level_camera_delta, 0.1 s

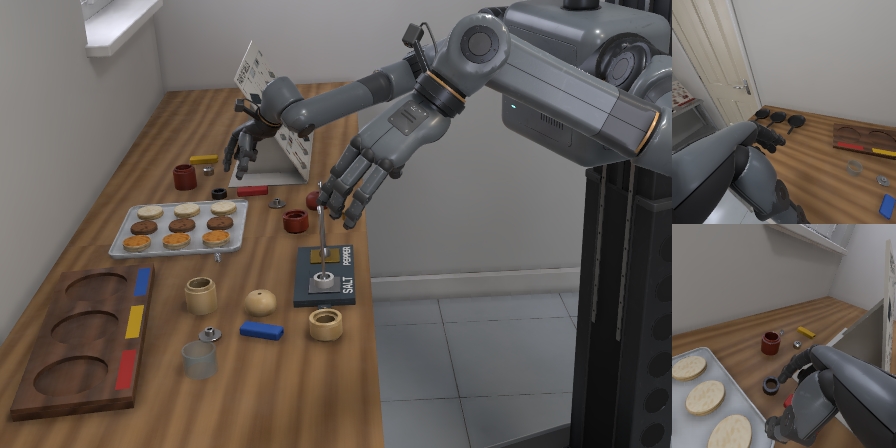R -267 682 1866, -35 91 -22, -41 6 91, 30, tips 17 14 123, 26 78 125, 6 44 75, -13 40 67. L 14 404 1021, -29 89 35, 70 -5 71, 96, tips 17 13 122, 29 -106 123, 6 -107 125, -18 -107 121. Base. Camera 1610, -2 41 91, 100 6 0

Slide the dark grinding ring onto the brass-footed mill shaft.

R487520529500510501500t500500500i500500500m500500500r500500500 L500500500t500500500r500500500
